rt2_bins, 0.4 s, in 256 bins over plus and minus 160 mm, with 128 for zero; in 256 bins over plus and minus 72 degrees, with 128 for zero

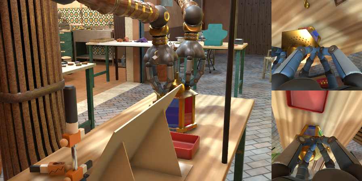R 606 -13 180, 4 8 -100, -84 54 1, 9, tips 0 -14 178, 13 -1 178, 0 15 179, -15 0 179. L 665 131 181, -3 -9 -100, -27 96 -8, 9, tips 0 14 178, 13 -1 178, 0 -15 179, -15 1 179. Base. Camera 1033 -1124 474, -43 87 -24, 90 44 -2

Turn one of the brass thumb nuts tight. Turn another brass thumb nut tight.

0 128 128 128 128 135 55 243 128 129 128 129 130 129 128 128 128 128 128 128 128 128 128 129 121 56 243 128 128 128 129 129 129 128 128 128 128 128 128 128 128 128
